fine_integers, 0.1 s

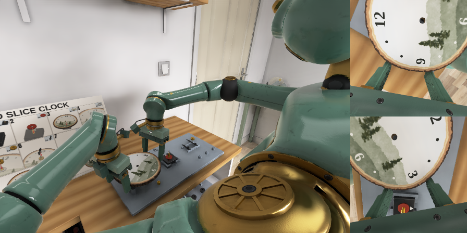R 535 61 79, -3 12 -99, 96 29 0, 66. L 482 227 80, 5 -12 -99, -95 -31 -1, 66. Base. Camera 85 354 483, 68 -61 -41, -66 -75 3
53469,6136,7886,-18110,-24469,-1168,6615,48182,22744,8027,24825,-18006,1645,6598,0,0,0

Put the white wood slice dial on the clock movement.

52776,4249,8923,-18855,-23688,-1308,6543,49014,20123,9165,23911,-18988,1729,6561,2,-3,1
